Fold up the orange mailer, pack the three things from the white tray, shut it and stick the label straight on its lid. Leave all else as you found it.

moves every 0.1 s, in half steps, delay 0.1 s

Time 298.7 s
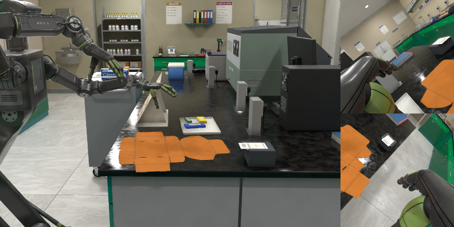C515 R440551580500600499600500509096t515488623i521606624m504606625r487607622l472604602e353504533 L493601718555581478425559529096t515512623i521394624m504394625r487393622l472396602e378591756

hold
L498502499
R499500496501500498500
R504498486503500497500
R511496476506502493500
R516494465509502490500
R521494454509502488500
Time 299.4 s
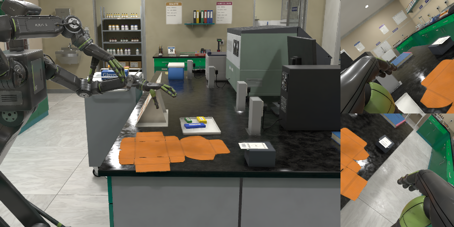C515 R443550575505600503600495508096t515488623i521606624m504606625r487607622l472604602e352509530 L493601718555581478425559529096t515512623i521394624m504394625r487393622l472396602e378591756

R523500444510502486500e484546473
R527504437512502485500e485556471
R528510433513502483500e488572468
R531522430513502481500e494584469
R537532431513502481500e496588474
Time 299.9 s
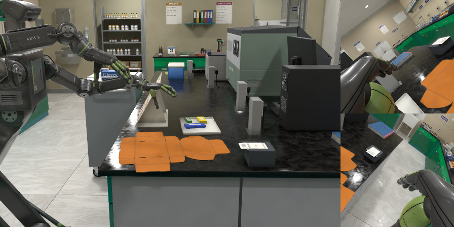C515 R451553558520597515598479504096t515488623i521606624m504606625r487607622l472604602e349527522 L493601717555581478425559529096t515512623i521394624m504394625r487393622l472396602e378591756

R539546438513502483500
R542558449511500482500
R549568463509498482500
R557578482508496484500
R560584501506494485500e545598516
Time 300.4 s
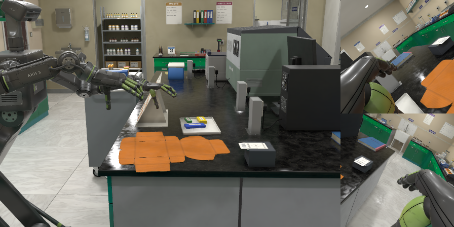C515 R465570546534591525593464502096t515488623i521606624m504606625r487607622l472604602e354556520 L493601717555581478425559529096t515512623i521394624m504394625r487393622l472396602e378591756

R566582526504490485500e551592526
R566582547500488485500e559588536
R569578568497486487500e564582546
R568568586497484487500e567568551
R565558600495484486500e566556555
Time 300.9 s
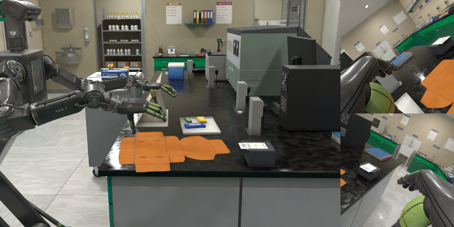C515 R484592561541586531587453514096t515488623i521606624m504606625r487607622l472604602e371579530 L493601717555581478425559529096t515512623i521394624m504394625r487393622l472396602e378591756

R558546609491482485500e565548561
R553532613491482485500e560538562
R544526613491482485500e557528559
R538518607491484485500e550520555
R530508597491486487500
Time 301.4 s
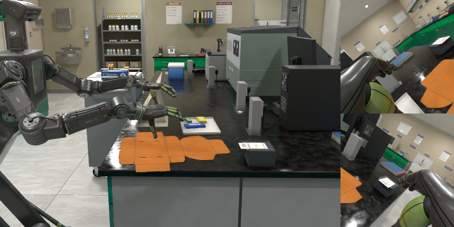C515 R499601592547583532577444532096t515488623i521606624m504606625r487607622l472604602e388588547 L493601718555581478425559529096t515512623i521394624m504394625r487393622l472396602e378591756

R521502584491486487500
R515500568492488490500
R509500552496492493500
R506500533497496495500
R500500515
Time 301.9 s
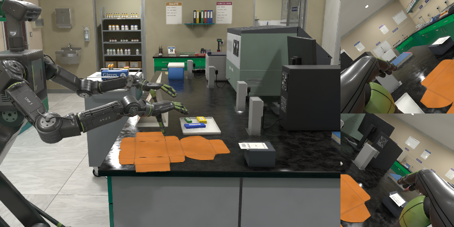C515 R503601609550581531569441543096t515488623i521606624m504606625r487607622l472604602e395590556 L493601718555581478425559529096t515512623i521394624m504394625r487393622l472396602e378591756

hold
hold
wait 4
R496502499
hold
hold
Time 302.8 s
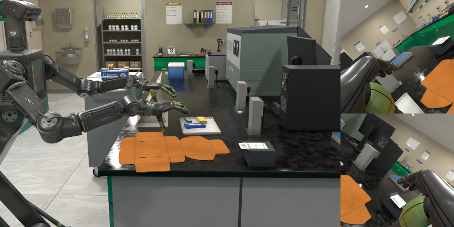C515 R503601609550581531568441543096t515488623i521606624m504606625r487607622l472604602e394590556 L493601718555581478425559529096t515512623i521394624m504394625r487393622l472396602e378591756

R498502499t500501500i500499500m500499500r500499500l500499500 L498502499t500499500i500501500m500501500r500501500l500501500
R502514501t500512501i500488501m500488500r500488500l500491505 L502516501t500489501i500512501m500512500r500512500l500509505
R508530502t500511501i500486501l500492504 L506530502t500488501i500513501l500508504
R512538501t500514501i500487501m500488500r500489500 L508538500t500486501i500513501m500512500r500512500
R510536501t500513500i500488500m500488500r500488500l501489503 L509538498502500499500t500487500i500512500m500512500r500512500l501511503
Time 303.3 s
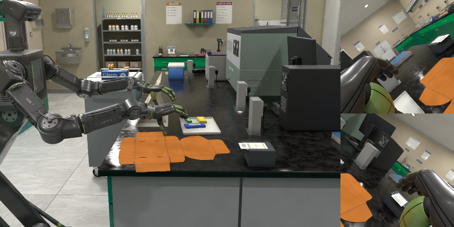C515 R505607609550581531568441543078t515500624i521592626m504594625r488595622l472594607e395591558 L495606718555581478425559529078t515500624i521408626m504406625r488405622l472406607e378592754

R510536501t500512500i500489500m500488500r500488500l500488502 L508536500t500488500i500511500m500512500r500512500l500512502
R510536501t500501500i500501500m500499500r500494500l500495501 L508536500t500499500i500499500m500501500r500506500l500504501
R510536501t500510500i500496500m500497500r500495500l500497499 L508536500t500490500i500503500m500502500r500505500l500504499
R510536501t500504500i500497500m500495500l500499499 L508536500t500496500i500503500m500504500l500501499
R510536501t500511499i500494499m500495499r500497500 L510536503t500489499i500507499m500505499r500503500
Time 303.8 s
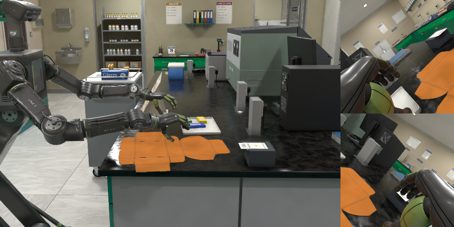C515 R508616610550581532568441543054t515514625i521582626m504584625r488582622l473583609e396594563 L498616718555581479425559530054t515486625i521417626m504416625r488418622l473417609e380594751

R510534501t500499500i500499500m500497500 L508538500t500501500i500502500m500504500
R510536501m500499500 L508536500
R510536501 L508536500
R510536501 L508536500
R510532501501502498500 L508536500500498500500
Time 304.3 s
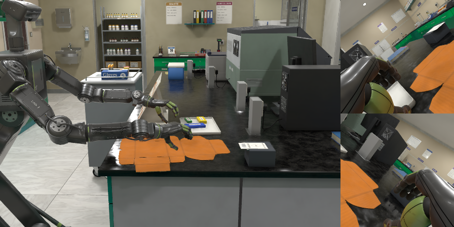C515 R511627610549581532568441543052t515514625i521581626m504581625r488581622l473583609e399596571 L501626718555581479425559530052t515486625i521419626m504419625r488419622l473417609e382597745

R510534501 L508536500
R510534501 L508534500
R506520500 L504522499
L500508500501500498500
L498500501
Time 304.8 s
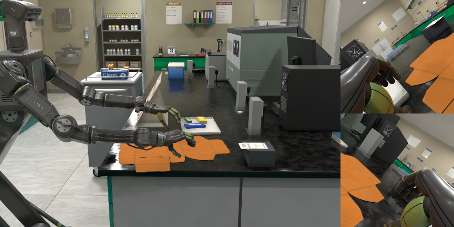C515 R513633611550580532568441542052t515513625i521581626m504581625r488581622l473583609e401597577 L503633718555581479425559530052t515487625i521419626m504419625r488419622l473417609e384599739

hold
R496504501 L498500499
R486522505 L493510502
R477540508 L487520503
R480540507 L485524500
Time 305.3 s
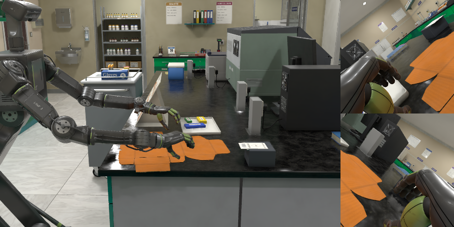C515 R511638611550581532568441543052t515513625i521581626m504581625r488581622l473583609e399600577 L501635719556580479425559530052t515487625i521419626m504419625r488419622l473417609e383600738

R487530503 L488526497
R488522499 L488522499
R485518500 L486514498
R490508499 L488506499
hold
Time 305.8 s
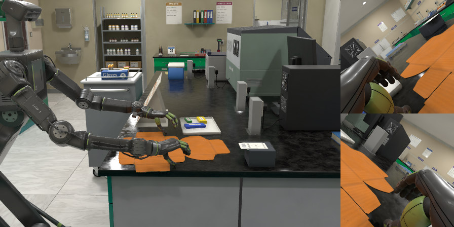C515 R508643612550580532568441543052t515513625i521581626m504581625r488581622l473583609e396603578 L499640718556580479425559530052t515486625i521419626m504419625r488419622l473417609e381603738

R498500499 L498502499
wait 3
R498504499
R498506499
R498500499 L498500499
hold
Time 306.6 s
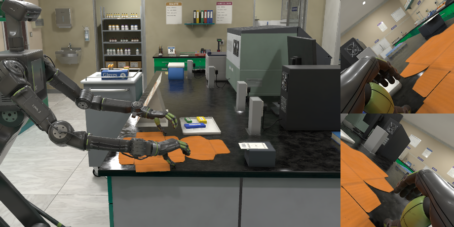C515 R508643612550581532568441542052t515514624i521581626m504581625r488581622l473583609e396603578 L498640718555581479425559530051t515486625i521419626m504419625r488419622l473417609e381603738

Lt500502500
hold
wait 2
R485502500 L490502499
R471504499500498500500 L480504497500502500500
R457506497498486499500 L462504494500512500500t499502500
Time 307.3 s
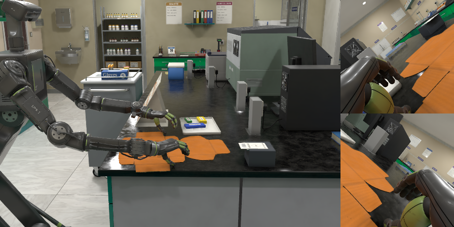C515 R505643611550581532568441543051t515515624i521581626m504581625r488581622l473583609e393604576 L497640718555580479425559530051t515486624i521419626m504419625r488419622l473417609e379604739

R448504501501474498500 L450504493498522499500
R446502500501470498500t500496500 L448504494496526499500
R449502499501468498500 L448502494497528497500t501504500
R449502497501468498500t500495500 L448502494499528498500
R449502499502468499500t501495500 L448502494499528498500t501505500
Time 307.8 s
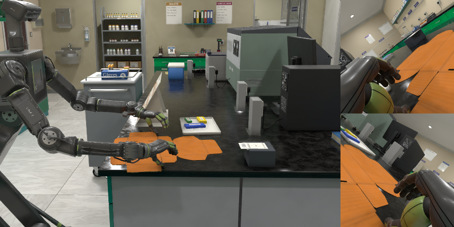C515 R491643611541580544553440559050t514516624i521581626m504581625r488581622l473583609e388606570 L483640715550579465435561545051t514485624i521419626m504419625r488419622l473417609e371607744

R447504498502468501500t501494500 L448502494497528497500t501505500
R449504497502470501500 L450502495497528497500
R459504497500474500500 L460502496498522499500
R469504498500482500500t501494500 L470502496498516499500t502504500
R482504499502490501500t502494500 L482502497
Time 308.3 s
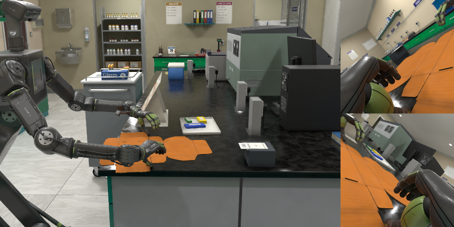C515 R480643611530579554537439570051t514515624i521581626m504581625r488581622l473583609e387606567 L472640714543578454447563557052t514487624i521419626m504419625r488419622l473417609e367608746

R492504500t502494500 Lt502504500
Rt502493501 L498502499500502500500
hold
L498502499
R502504507t502493500 L503502497
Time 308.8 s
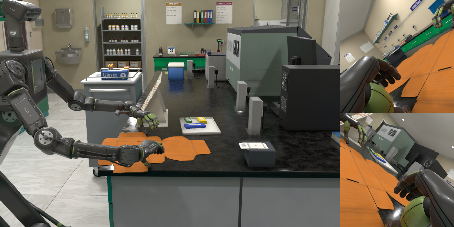C515 R479643611529579555536438570051t514514624i521581626m504581625r488581622l473583609e387606567 L471640714542578453448563558052t515487624i521419626m504419625r488419622l473417609e367608746

R527500532 L528498481500498500500
R550496555500498500500t502494500 L553496464
R541504548 L544504468
R514512526t500499500 L517512482t499499501
R495512517t499499500 L498512485t499498501
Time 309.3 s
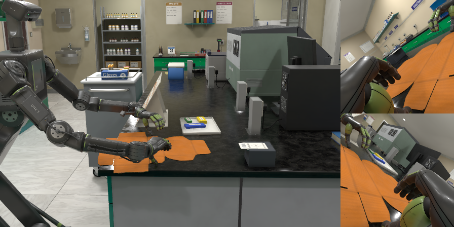C515 R487642620528579555536438570055t517511624i521581626m504581625r488581622l473583609e396601575 L480640708542578453447563557053t516488624i521419626m504420625r488419622l473417609e376606740

R494510521t499499500 L497508481e499502498
R498502516 L500500485t500501500
R497496512t501501501 L501494490
R497486512t502503501 L501482490
R495474511t503506501e492502483 L498472491t503497500
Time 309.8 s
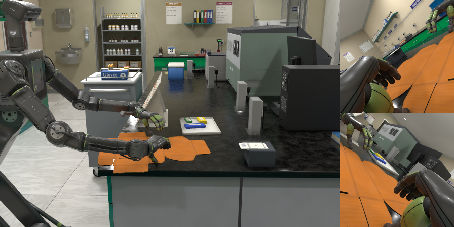C515 R486641623528579554536439571060t513505624i521581626m504581625r488581622l473583609e395602575 L480638705542578454447562558057t512491624i521419626m504420625r488419622l473417609e375605741

R494462513t504509500 L497464487t505494500
R495460519t505511500 L497462481t506493500
R494460530t505512500 L499460473t507491500
R493464533t506514500 L498464468t508490500
R493472517t508516500 L498472483t509488500
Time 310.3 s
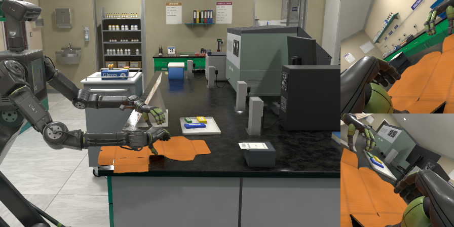C515 R486630627529580553536439571060t511506624i521581626m504581625r488581622l473583609e394602571 L480628701543578455447562558057t511491624i521419626m504420625r488419622l473417609e375604744

R498486493t509516500 L496488507t509489500
R503524464t507511499 L494524538t507493500
R506554446t500499500 L491556556t500501500
R503562464t497494500 L493564535t496505501
R501552488t496492501 L498554508t495506500
